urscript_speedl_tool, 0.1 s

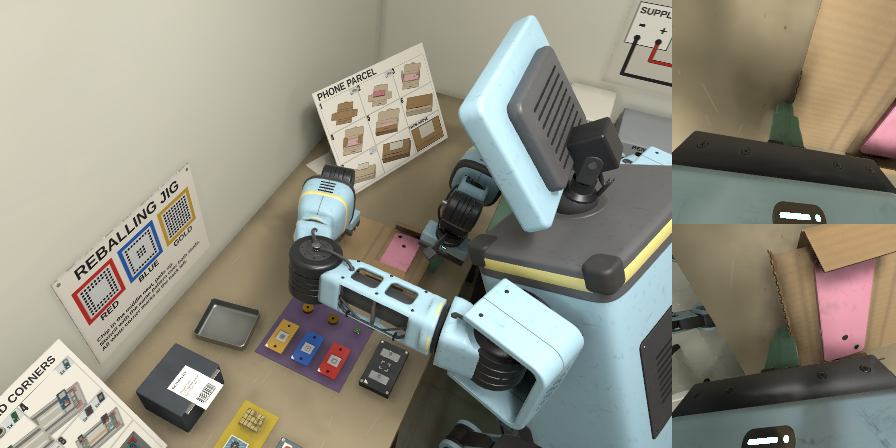R 237 997 820, -15 98 8, -87 -17 47, 0. L -3 1005 908, -4 100 2, 88 4 -47, 0. Base. Camera 1017, 0 72 69, 100 0 0

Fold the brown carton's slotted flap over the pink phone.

speedl(in_tool([-0.004, 0.012, -0.032, -0.11, 0.01, 0.00]), a=5) # right
rq_move(254) # right
speedl(in_tool([0.000, 0.000, 0.000, 0.00, 0.00, 0.00]), a=5) # left
rq_move(254) # left
set_base([0.000, 0.000, 0.00])
